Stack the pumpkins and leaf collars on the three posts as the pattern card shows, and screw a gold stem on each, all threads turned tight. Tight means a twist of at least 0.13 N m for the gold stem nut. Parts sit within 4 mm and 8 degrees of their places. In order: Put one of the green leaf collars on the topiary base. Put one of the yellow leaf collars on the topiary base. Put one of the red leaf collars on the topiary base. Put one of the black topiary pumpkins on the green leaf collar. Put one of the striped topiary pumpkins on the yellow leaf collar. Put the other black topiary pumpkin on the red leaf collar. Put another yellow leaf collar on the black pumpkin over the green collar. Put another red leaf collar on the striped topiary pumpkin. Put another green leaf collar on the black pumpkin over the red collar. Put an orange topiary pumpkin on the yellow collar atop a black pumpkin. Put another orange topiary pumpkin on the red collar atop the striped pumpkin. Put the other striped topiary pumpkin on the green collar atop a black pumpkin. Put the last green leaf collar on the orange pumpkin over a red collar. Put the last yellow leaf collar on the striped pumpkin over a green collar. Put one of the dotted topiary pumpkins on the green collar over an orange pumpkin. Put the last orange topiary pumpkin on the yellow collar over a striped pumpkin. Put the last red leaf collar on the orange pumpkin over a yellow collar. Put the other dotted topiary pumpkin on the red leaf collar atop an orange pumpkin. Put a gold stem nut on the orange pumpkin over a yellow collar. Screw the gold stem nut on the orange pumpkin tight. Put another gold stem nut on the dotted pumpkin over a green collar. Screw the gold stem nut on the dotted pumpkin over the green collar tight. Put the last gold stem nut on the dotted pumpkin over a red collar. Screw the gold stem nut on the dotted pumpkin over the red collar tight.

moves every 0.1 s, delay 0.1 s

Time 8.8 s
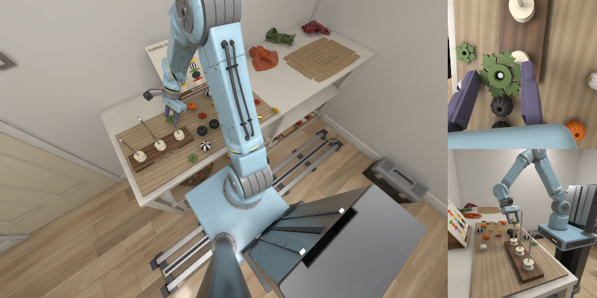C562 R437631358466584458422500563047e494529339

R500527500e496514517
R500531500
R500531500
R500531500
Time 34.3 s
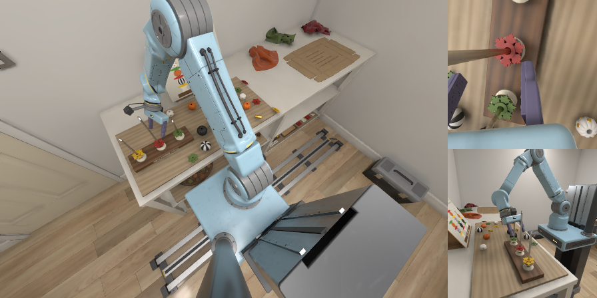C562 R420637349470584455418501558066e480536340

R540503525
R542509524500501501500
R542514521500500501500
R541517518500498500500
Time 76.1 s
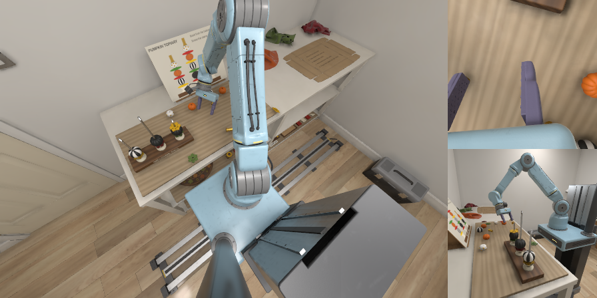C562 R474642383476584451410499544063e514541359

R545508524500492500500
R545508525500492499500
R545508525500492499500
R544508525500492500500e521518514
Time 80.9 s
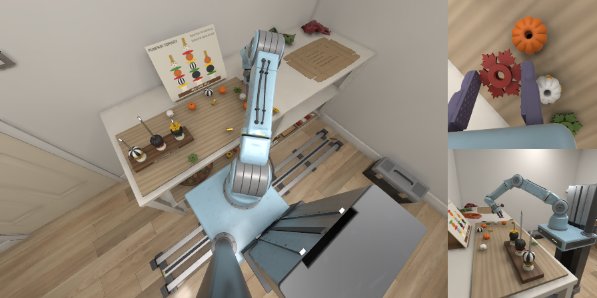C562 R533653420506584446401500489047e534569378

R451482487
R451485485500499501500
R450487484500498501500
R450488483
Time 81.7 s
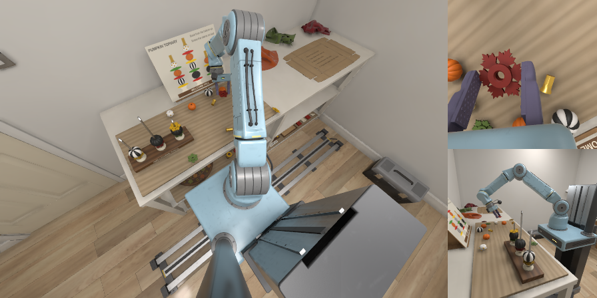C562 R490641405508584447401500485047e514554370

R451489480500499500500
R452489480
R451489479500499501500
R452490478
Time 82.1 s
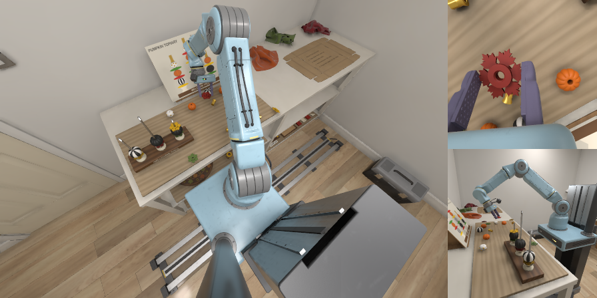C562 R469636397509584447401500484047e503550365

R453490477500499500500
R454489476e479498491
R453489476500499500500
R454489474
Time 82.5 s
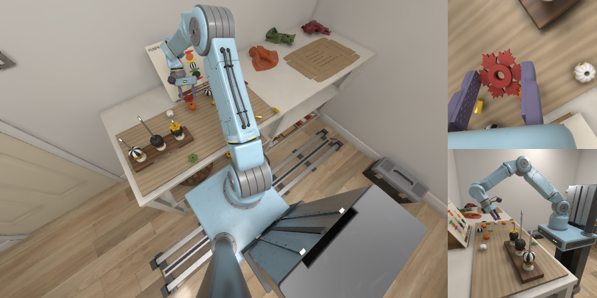C562 R449631386510584447402500483047e493548361

R455489472499499500500
R457489470
R459489469
R460488465500499501500
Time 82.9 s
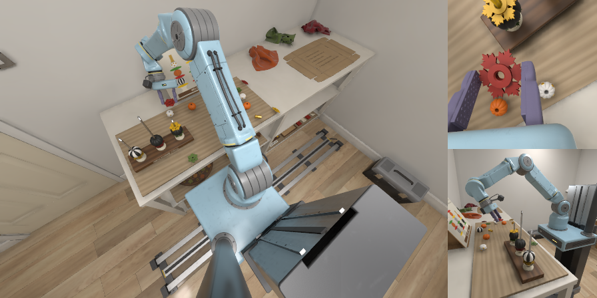C562 R429626373510584447402500481047e483548356

R463488463
R465488461
R467488460
R468488458
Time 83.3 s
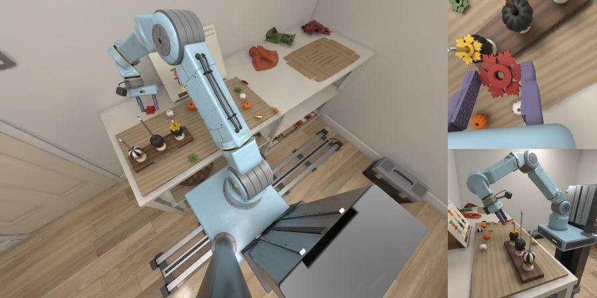C562 R414621357510584447402500481047e474546348

R470489457e486495483
R475490460e489496485
R479490463
R484492471
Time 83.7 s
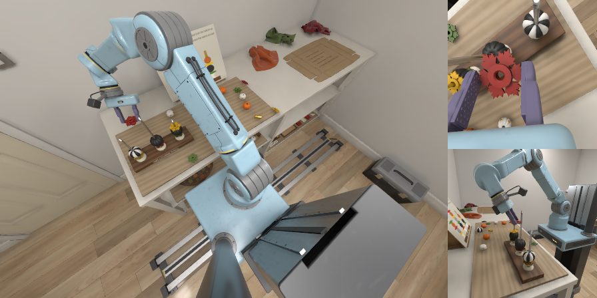C562 R402616339510584447402500481047e468544340

R488494479
R494497489
hold
hold
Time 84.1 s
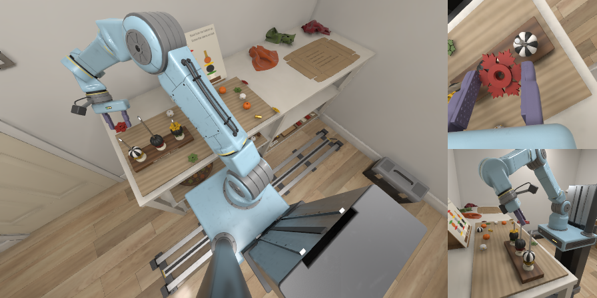C562 R398614331510584447402500481047e465542336

hold
R496501492
R493501485
R492501481
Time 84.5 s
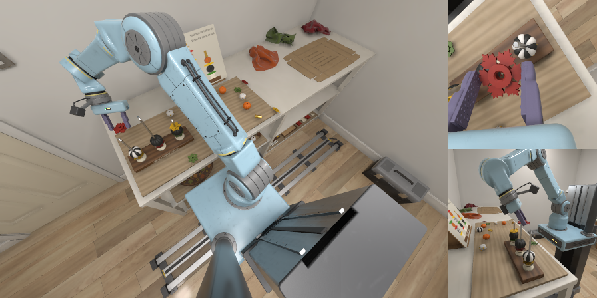C562 R396614328510584447402500480047e464542335

R494500483
R495502488
R497503493
R499505497
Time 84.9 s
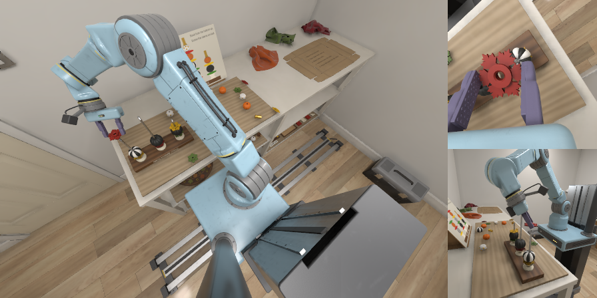C562 R394615323510584447402499480047e463542333

R500506499
R500508500
R500510500
R500512500
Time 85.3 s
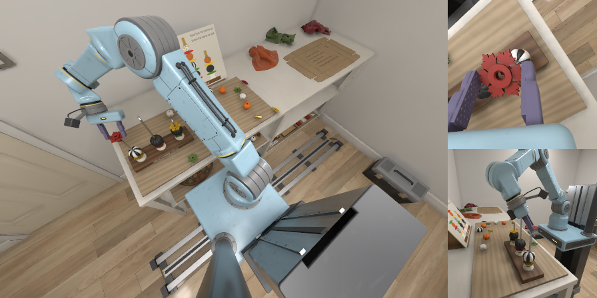C562 R394619322510584447402499481047e462543333

R500516500
R500526500
R500535500
R500539500
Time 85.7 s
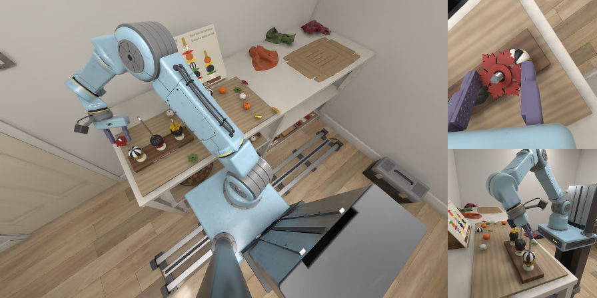C562 R394627322510584447402500480047e460546334

R500538500
R500529500
R500519501
R500509501
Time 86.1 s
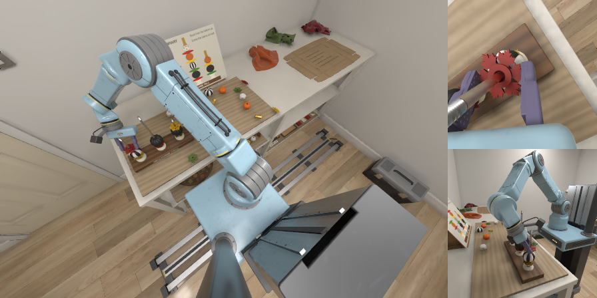C562 R394642322510584447402499480047e455553337

R500505500
R500502500
R500501500500500500513
hold
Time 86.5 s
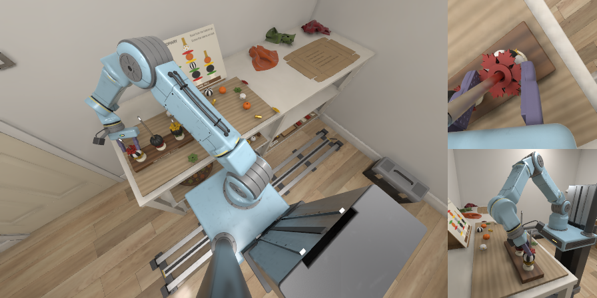C562 R394643322510584447402499481047e455554338

hold
hold
hold
R498500499
R496500499
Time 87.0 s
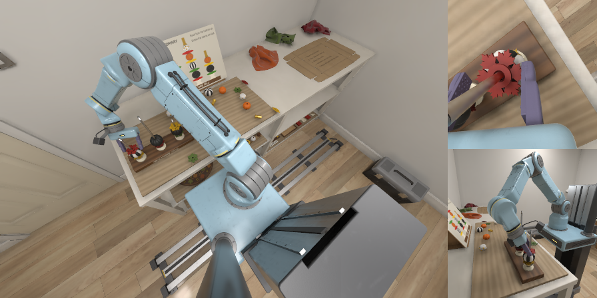C562 R394644322510584447402499481060e455554338

R496500499
hold
hold
hold
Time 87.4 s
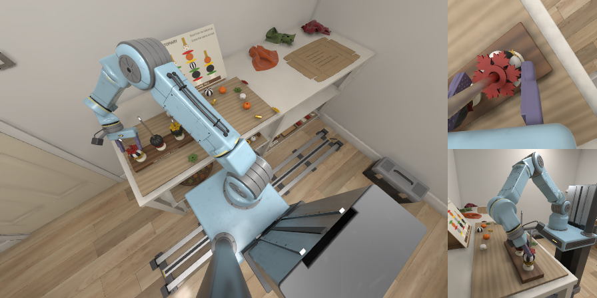C562 R393644322510584447402500481060e454555337

R499492506
R499484512
R501479522500501500500
R504478531500502500500
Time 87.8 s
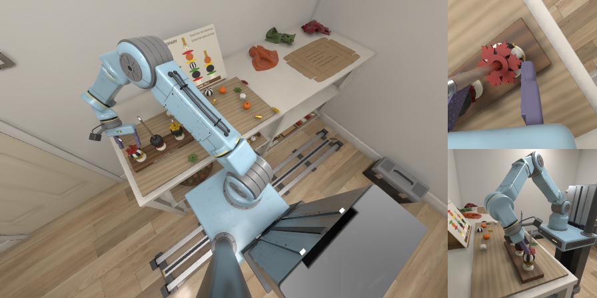C562 R393639326510584447402500481060e455554338

R512480539500503500500
R520483540500504500503e521493517
R530486534500506500500
R538487526500507500504
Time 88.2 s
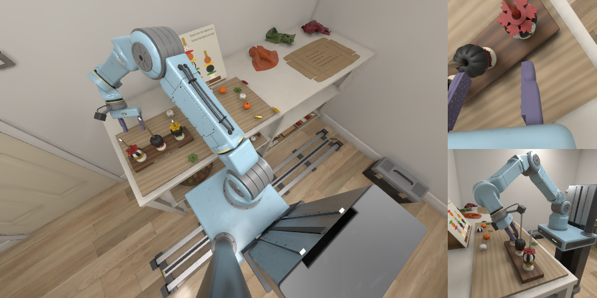C562 R399631342507584447401499486060e462551343

R545488516500507500500
R548491506500508500506
R549496497500508500500
R548500491500508500500
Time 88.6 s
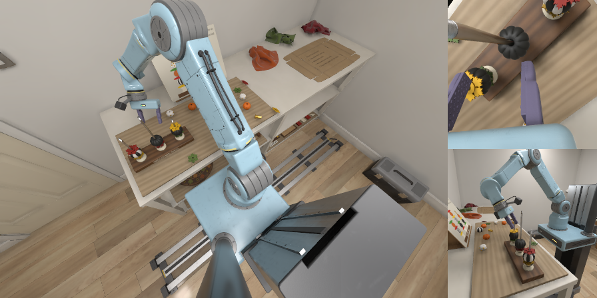C562 R421627347499584446400499499066e480538343

R546507486500508499500
R545512481500509499500
R539519478500508500500
R535525477500508500500
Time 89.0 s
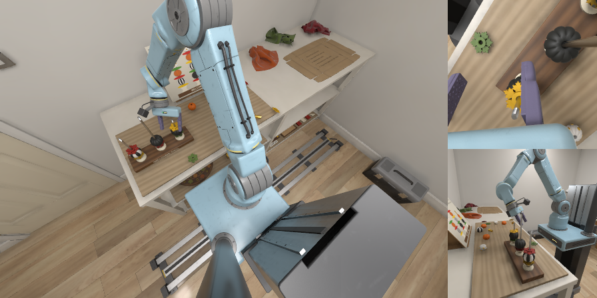C562 R440632340493584447401499512066e491529338

R530532477500507499500
R525536478500507499500
R518537481499506499500
R513535485499504500500
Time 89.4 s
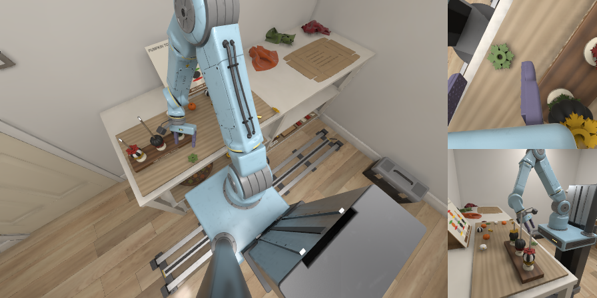C562 R451647330488584447403500523066e492532342

R507529491500503500500
R504522495
R501512498
hold
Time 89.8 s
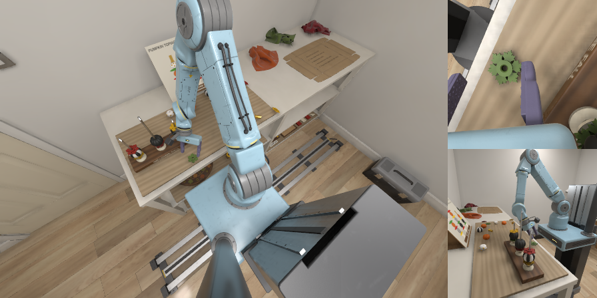C562 R453657327486584447403500525066e490537348

hold
hold
R500510500500501500500
R501520500500502500500
R501524501
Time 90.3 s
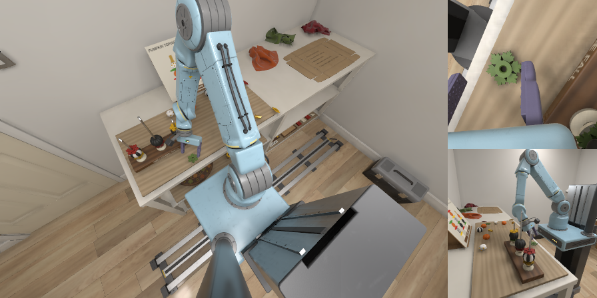C562 R453660328486584448403500526066e489542353

R501521500
R502517499
R503511499
R504505499
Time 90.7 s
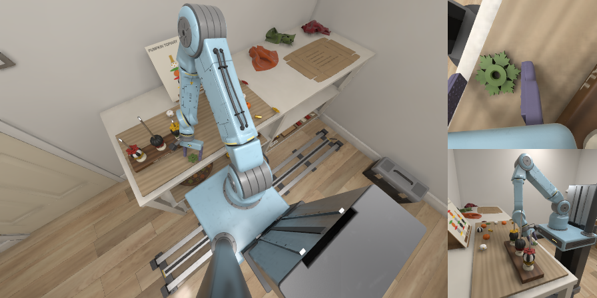C562 R454668327485584448404500527066e487547357

R504503499
R503501499
hold
hold
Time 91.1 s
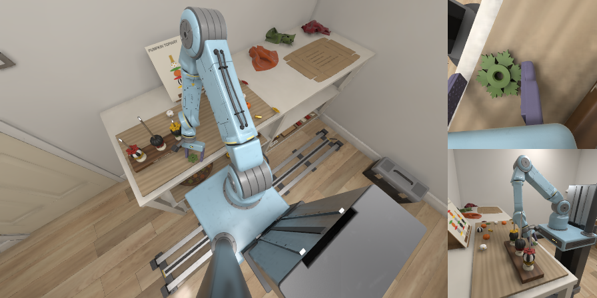C562 R455669327485584448404500527066e488549359

R500500500500500500475
hold
hold
hold
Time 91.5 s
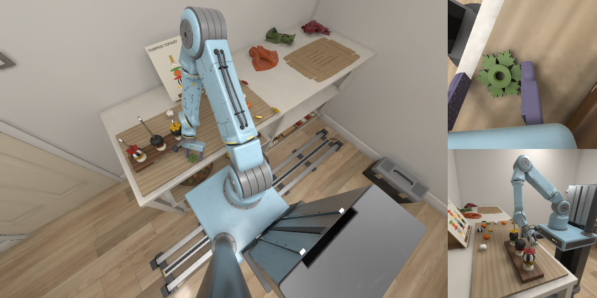C562 R455669327485584448404500527055e488549359

hold
hold
R500500500500500500491
hold
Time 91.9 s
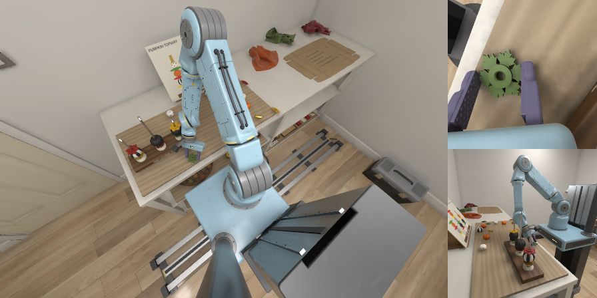C562 R455669327485584448404500527047e488549359

hold
hold
hold
R500490500e506492495
R499479501
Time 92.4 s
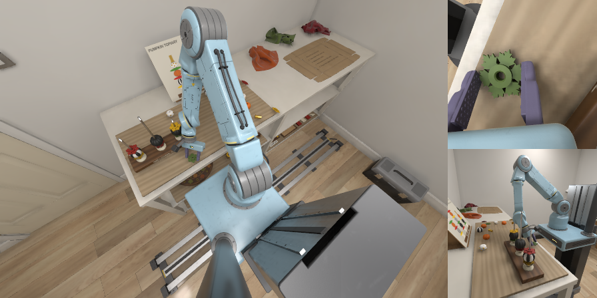C562 R455669327485584448404500527047e488549359

R496467503500501500500
R491460506499502500500
R485455512499503500500
R479453516500505500500
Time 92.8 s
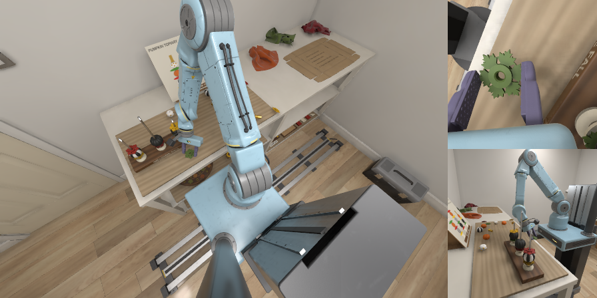C562 R454656328484584448404500528047e492538349

R476453518500506500500
R476453518500505500500
R475452518500505500500
R475452517500506500500
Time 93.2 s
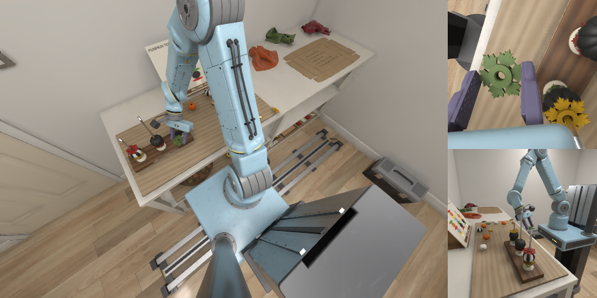C562 R444636336481584449407500535047e495527336

R474453517499506501500
R473454516499505501500
R474459514500505500500
R475463512500505500500
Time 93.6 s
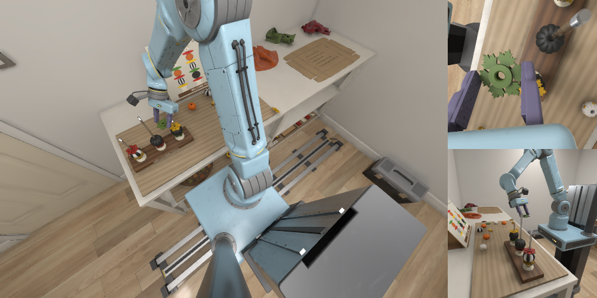C562 R433615342477584451410500543047e496523328

R479471509500504501500
R485480507
R492490503500501500500
hold
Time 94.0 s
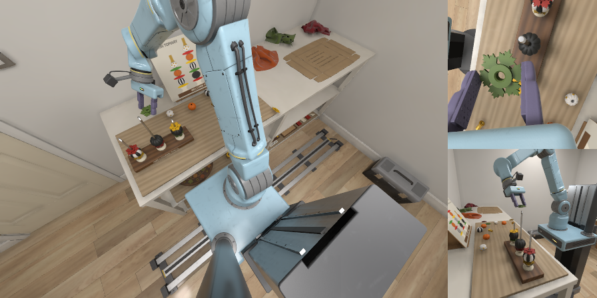C562 R424601346474584452412500548047e495522326

hold
hold
R492501497
R485501493
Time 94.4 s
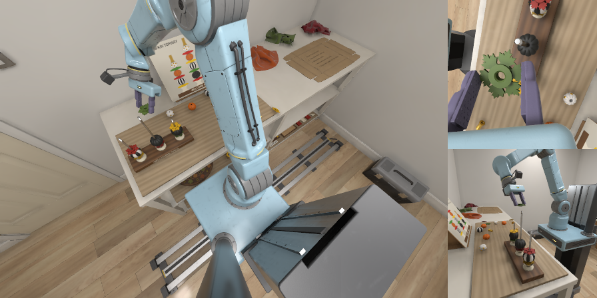C562 R424601346474584453412500548047e494522326

R481501491
R483500491
R488501493
R493502496
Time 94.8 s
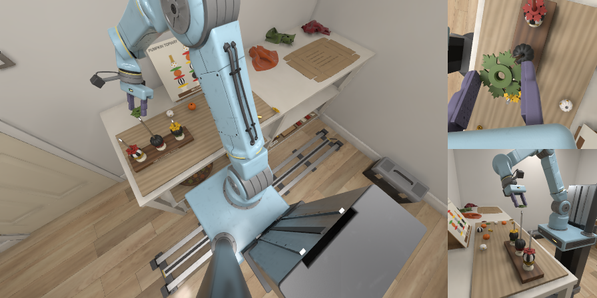C562 R417602343474584453412500548047e491523327

R497503499
R499505500
R500508500
R501510500
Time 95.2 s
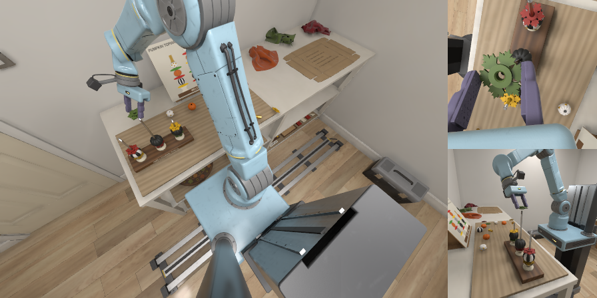C562 R415604342474584452412500548047e490524327

R500512500
R500515500
R500525500e496507512
R500531500
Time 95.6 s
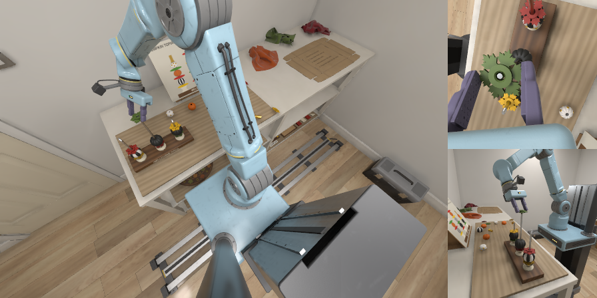C562 R415610342474584452412500548047e488526330

R500535501
R500534500
R500534500
R500534500
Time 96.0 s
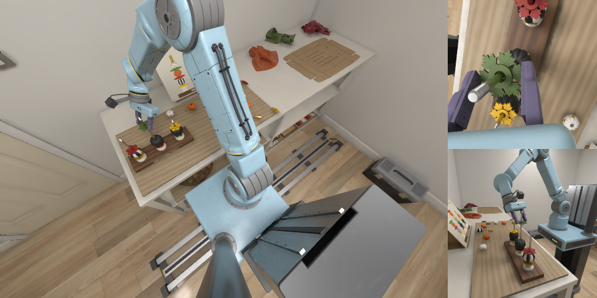C562 R415624342474584452412500548047e484531336

R500534500
R500532500
R500526500
R500518500
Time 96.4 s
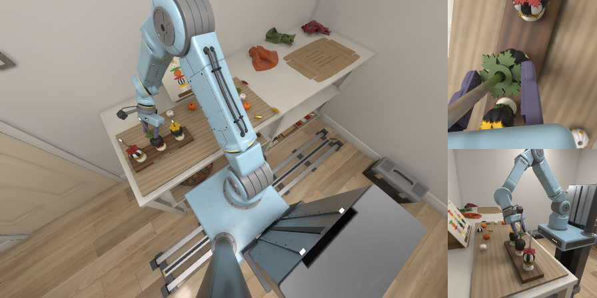C562 R415637342474584452412500548047e480536341

R500510500
R500505500
hold
R500500500500500500513
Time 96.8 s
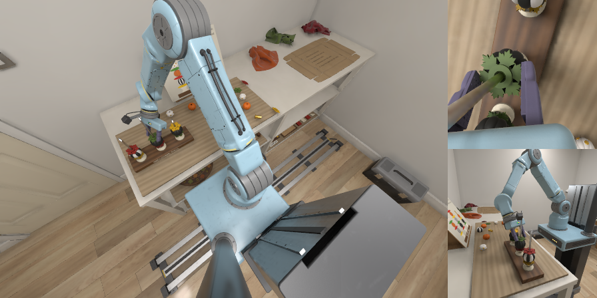C562 R415643342474584452412500548047e478539344

hold
hold
hold
hold
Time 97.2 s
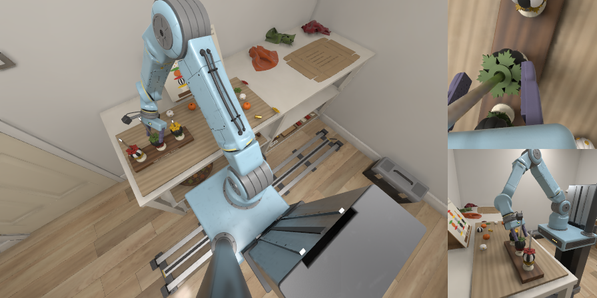C562 R415643342474584452412500548060e478539344

R498500501
R496500502
R497500502
hold
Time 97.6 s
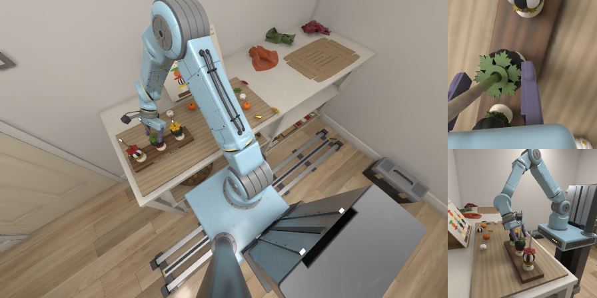C562 R414643342474584452412500548060e478540344

hold
R502493505
R504485512
R506481524500501500500
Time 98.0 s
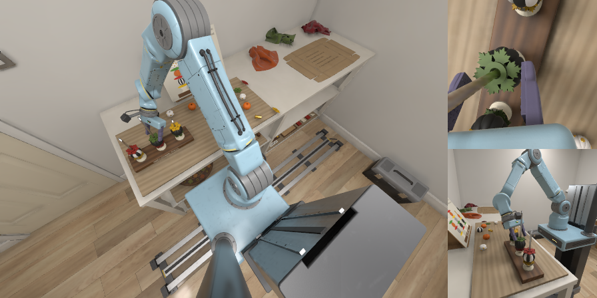C562 R415641344474584452412500548060e478539344

R506483535
R507492545499502500500
R509501550499502500503
R514507551500502500500
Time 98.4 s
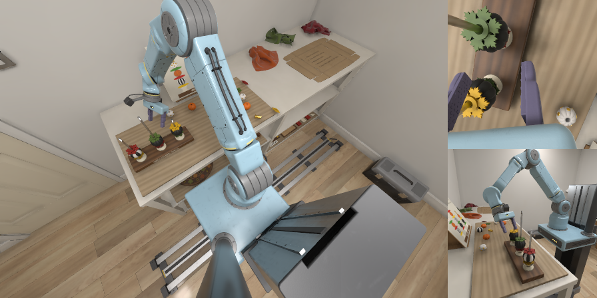C562 R417635360473584452413501550060e482540347

R518509549
R522512547500502501500
R524515546
R526516544500502500500e515522525
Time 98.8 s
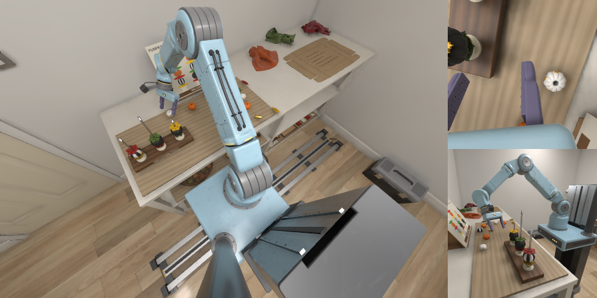C562 R426640381471584453415500552063e485548357

R526516543
R528517544501502500500
R527517542501502500500
R525516538500502500500
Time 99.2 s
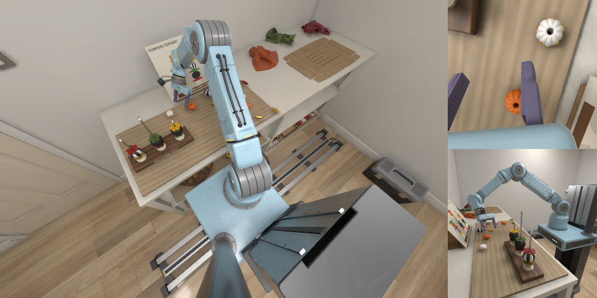C562 R438647403470584454416500554063e492561370

R521515533500502500500
R515517523
R508517511
R502511503
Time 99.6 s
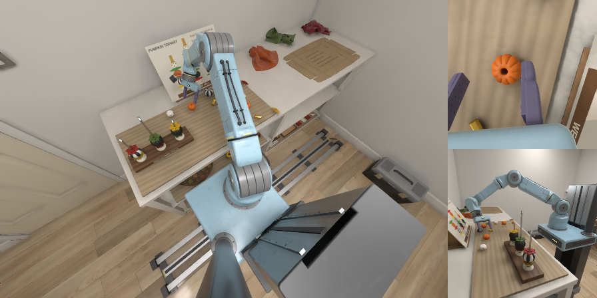C562 R445655413470584454417500555063e495570375

R500503501
hold
hold
R499511499
R499521498
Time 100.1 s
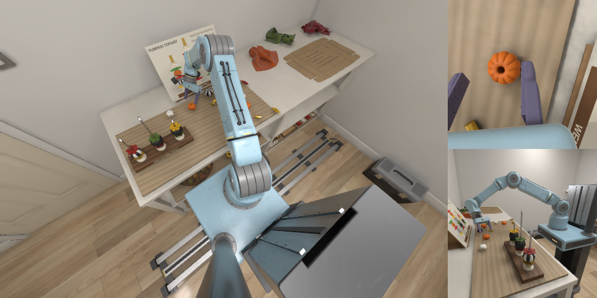C562 R445656413470584455417500556063e495571376

R499526498
R500523499
R502518498
R503511498
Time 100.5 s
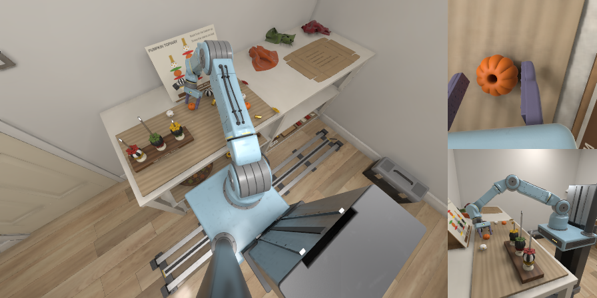C562 R445666412470584455417500556063e494577378

R504505497
R504503498
hold
hold
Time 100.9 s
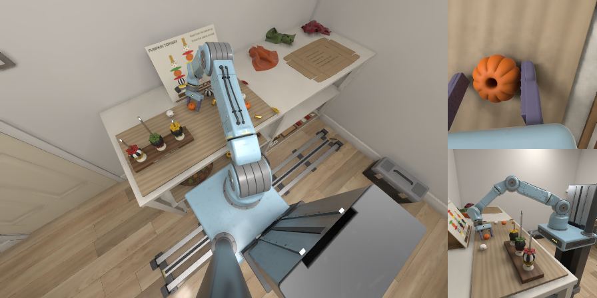C562 R446669411470584455417500556063e495577378

R500500500500500500476
hold
R500500499
hold
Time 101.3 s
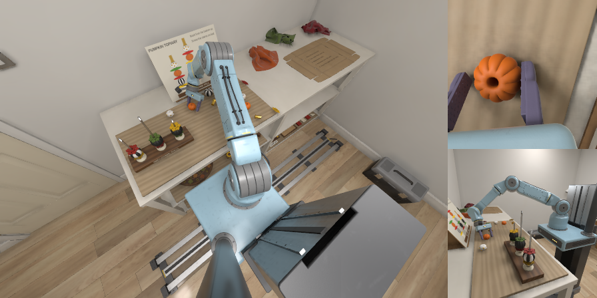C562 R446669411470584455417500556055e495577378

hold
hold
R500500500500500500492
hold
